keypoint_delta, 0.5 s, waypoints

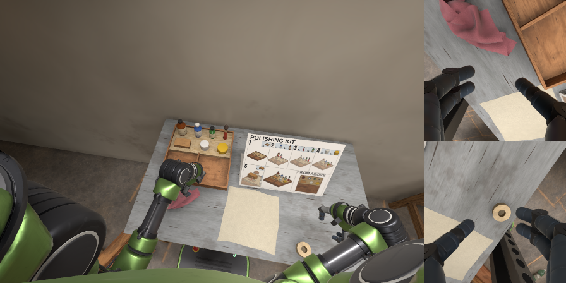R 439 778 108, 6 99 -13, 45 -14 -88, 53, tips 0 -36 146, 12 34 146, -12 34 146. L -82 796 269, -6 100 -8, 70 10 70, 52, tips 0 35 146, 12 -34 146, -12 -34 146. Base. Camera 977, 0 85 53, 100 0 0

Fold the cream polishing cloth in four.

R363583598460495501526509548t500500500i500500500m500500500 L647573385533495473483505553t500501500i500499500m500499500 B500500500
